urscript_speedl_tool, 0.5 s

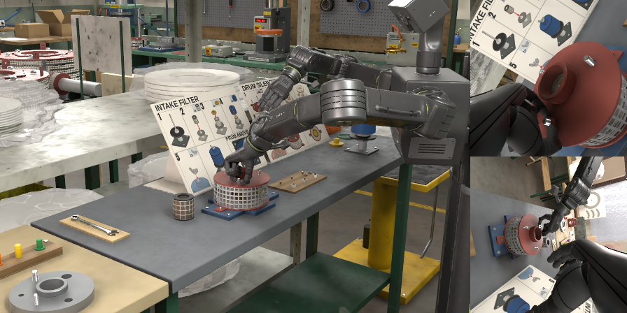R 108 382 1815, -52 84 15, -27 0 -96, 72, tips 13 -3 104, 18 82 105, 4 81 105, -11 82 102, -23 82 89. L 12 532 1557, -14 98 -13, 67 0 -75, 5, tips 15 -28 91, 15 -53 91, 6 -38 53, -9 -35 47, -18 -35 43. Base. Camera 614, 0 28 96, 100 -1 0

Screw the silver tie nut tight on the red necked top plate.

speedl(in_tool([0.000, 0.000, 0.000, 0.00, 0.00, 0.00]), a=5) # right
rq_move(27) # right
set_thumb([0.000, 0.000, 0.000]) # right
set_index([0.000, 0.000, 0.000]) # right
set_middle([0.000, 0.000, 0.000]) # right
set_ring([0.000, 0.000, 0.000]) # right
set_little([0.000, 0.000, 0.000]) # right
speedl(in_tool([0.000, 0.003, 0.001, -0.08, 0.00, -0.41]), a=5) # left
rq_move(224) # left
set_thumb([0.000, 0.004, 0.000]) # left
set_index([-0.002, -0.006, 0.000]) # left
set_middle([0.000, 0.000, 0.000]) # left
set_ring([0.000, 0.000, 0.000]) # left
set_little([0.000, 0.000, 0.000]) # left
set_base([0.000, 0.000, 0.000])
